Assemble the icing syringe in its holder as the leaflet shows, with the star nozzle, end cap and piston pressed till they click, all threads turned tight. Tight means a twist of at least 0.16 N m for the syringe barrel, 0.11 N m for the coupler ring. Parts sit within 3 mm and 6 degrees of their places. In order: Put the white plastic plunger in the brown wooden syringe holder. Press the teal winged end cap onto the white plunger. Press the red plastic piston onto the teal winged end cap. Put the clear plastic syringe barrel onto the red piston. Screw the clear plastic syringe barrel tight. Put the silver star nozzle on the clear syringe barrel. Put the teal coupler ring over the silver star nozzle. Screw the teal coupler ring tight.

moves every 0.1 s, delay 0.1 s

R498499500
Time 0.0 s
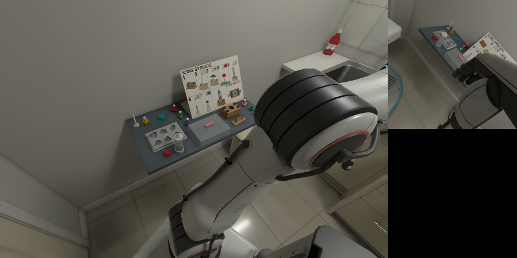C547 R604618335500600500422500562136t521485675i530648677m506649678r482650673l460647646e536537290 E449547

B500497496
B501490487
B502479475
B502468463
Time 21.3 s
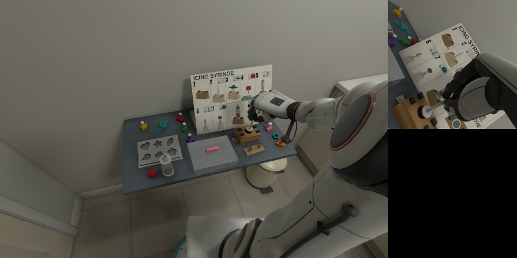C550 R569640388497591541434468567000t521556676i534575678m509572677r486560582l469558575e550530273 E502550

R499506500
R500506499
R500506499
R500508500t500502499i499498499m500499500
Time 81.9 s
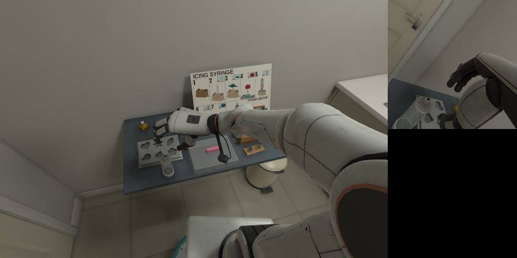C550 R478633348456588516413453517065t522524677i534610678m509610678r486557593l469555584e542529256 E502550

R500500499500500499500
R497501497498500495500
R494503493497500491500
R491505490496500488500
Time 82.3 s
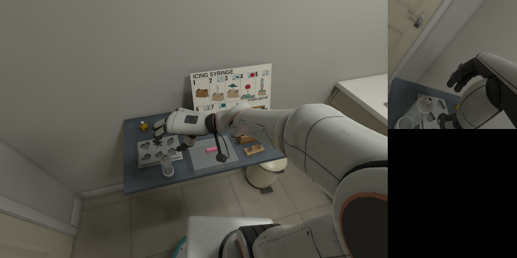C550 R477634346462592513410460519065t522524677i534610678m509610678r486557593l469555584e542529253 E502550

R490506488494500485500
R490508489494500484500
R490509490495500484500
R492511492495500485500
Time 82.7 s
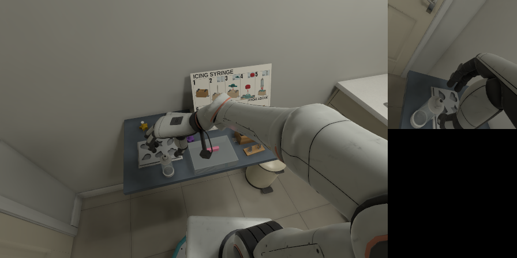C550 R474639341485599505403485521065t522524677i534610678m509610678r486557593l469555584e544529251 E502550

R493512495495500487500
R497515498497500492500
R499517499499500496500
R501519500
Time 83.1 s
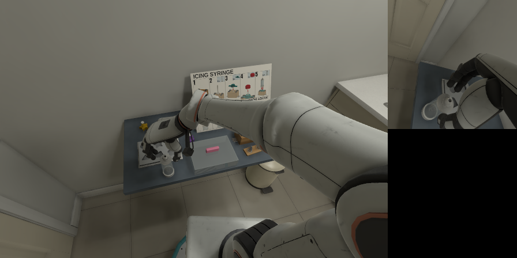C550 R473644340500600500402500521065t522524677i534610678m509610678r486557593l469555584e543529256 E502550

R501518500
R501511499
hold
hold
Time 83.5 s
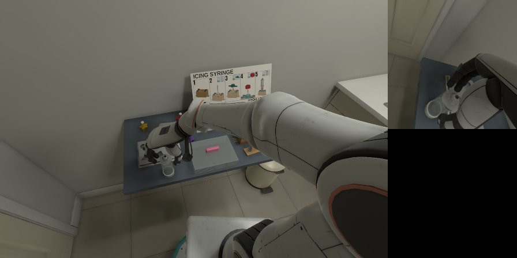C550 R473651340500600500402500521065t522524677i534610678m509610678r486557593l469555584e541528260 E502550

R501499500
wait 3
R501500500
hold
hold
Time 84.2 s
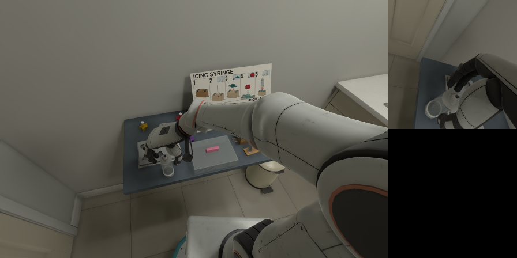C550 R473651340500600500402500521065t522524677i534610678m509610678r486557593l469555584e541528260 E502550

hold
Rt500506500i500494500m500495500
hold
Rt500506500i500494500m500495500
Rt500505499i500494500m500495500
Rt499505499i500494500m500495500
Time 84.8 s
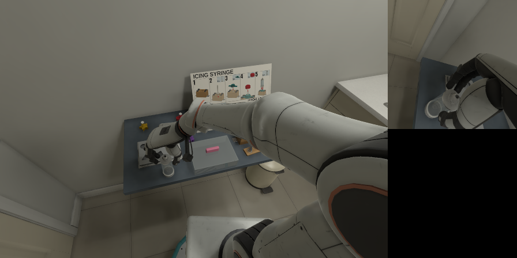C550 R473651340500600500402500521052t522530677i534603678m509604678r486557593l469555584e541528260 E502550

Rt499504500i500494500m500495500
Rt500503500i500494500m500495500
Rt500499500i500494500m500495500
Ri499500500m500495500
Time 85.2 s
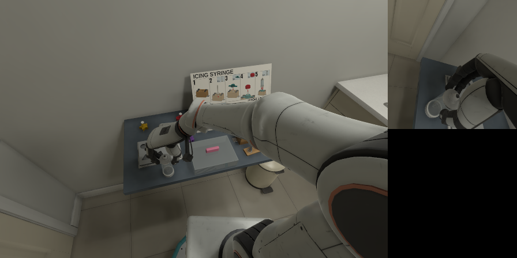C550 R473651340500600500402500521042t521533677i534596679m509597678r486557593l469555584e541528260 E502550

Rm500495500
Ri500498500m501500500
Rt501510499i500493499m500497499r500500499l501500499
Rt501518496i499489497m500494497r500500496l501501496
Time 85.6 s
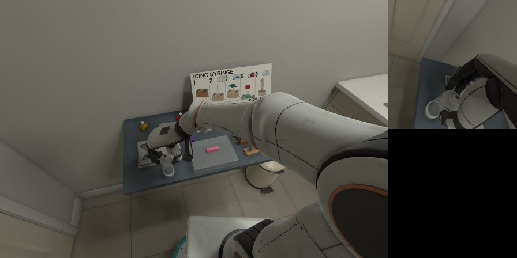C550 R473651340500600500402500521042t521531677i534595678m509594678r486557593l469555584e541528260 E502550

Rm499493497
R502491500500501500500t501518496i499490497m500492497r500500496l501501496
R505477502500502500500r500500496l501501497
R512466507500503500500t502519496r500501496l501501497
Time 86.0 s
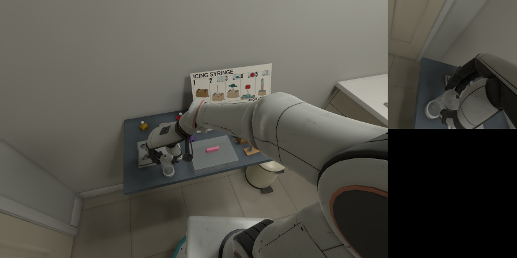C550 R473650340500600500402500522039t521533676i534593678m509594677r486557589l470556580e542528259 E502550

R522462514500505500500t502520496i498489498m499491498r500501496l500501497
R532463521500507500500t502523495i498488497m499490497r500501496l500501497
R538469525500507500500t502524495i498487497r500501496l500501497
R542474527499507499500r500501496l500501497
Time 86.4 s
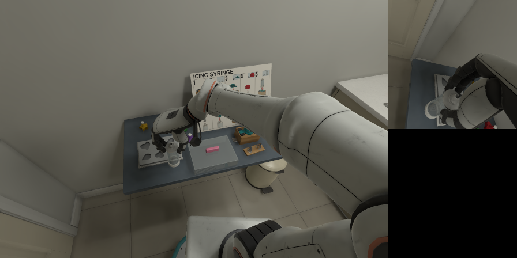C550 R481634346499600500404499529038t521534676i534593678m509593678r486558584l470558576e544529251 E502550

R543479528499507499500r499501497
R544482529500507499500t502523494m500489496r499502498l500501498
R546484529500507499500
R546487528500506498500
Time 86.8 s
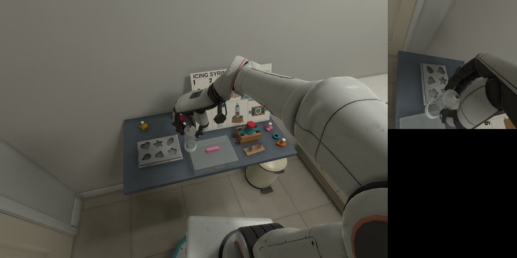C550 R499624358498600500408498539038t521534677i535593679m509594678r486559580l469559573e542529252 E502550

R547487529500507498500
R546489529500507499500
R548490529500507499500
R548492528500507499500
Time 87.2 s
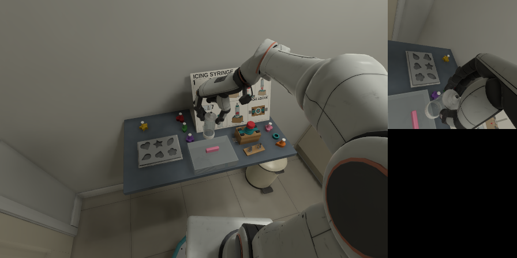C550 R521618372498600500413498549038t521534677i535593679m509593678r486560580l469560572e542528262 E502550

R549493528500507498500
R547495527500507498500
R547496526500507499500
R548498524501507499500
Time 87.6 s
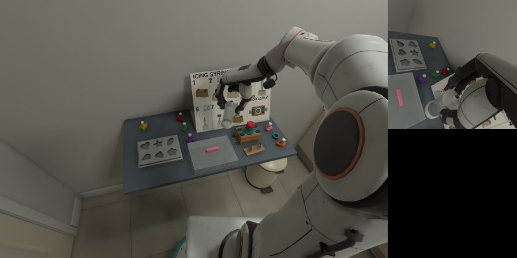C550 R539616383499600499418499557038t521534677i535593679m509593678r486560580l469560572e544529271 E502550

R549501522501506499500
R545504517501506499500
R535509508500505499500
R522508501501503499500
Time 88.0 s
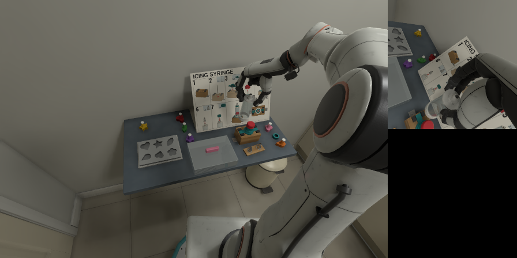C550 R561617393498600500424499565038t521534677i535593679m509593678r486560580l469560572e551532283 E502550

hold
R501500498
R499499499
R500499499500500499500
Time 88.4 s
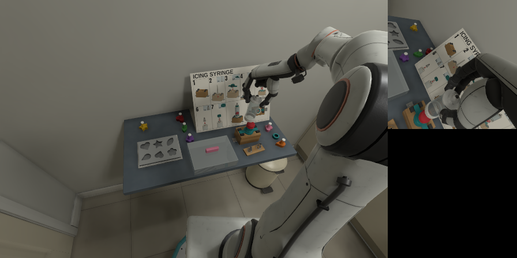C550 R565619393499600500425499566038t521534677i535593679m509593678r486560580l469560572e552532283 E502550

hold
hold
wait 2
R499499498
hold
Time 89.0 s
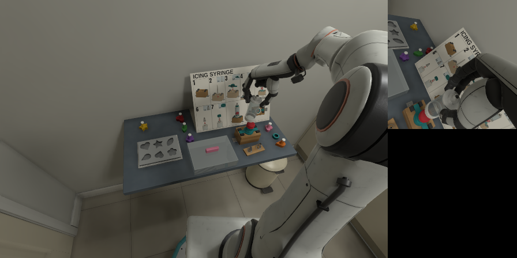C550 R565619393500600500425500566038t521534677i535593679m509593678r486560580l469560572e552532283 E502550

hold
hold
R502501495
R505503491
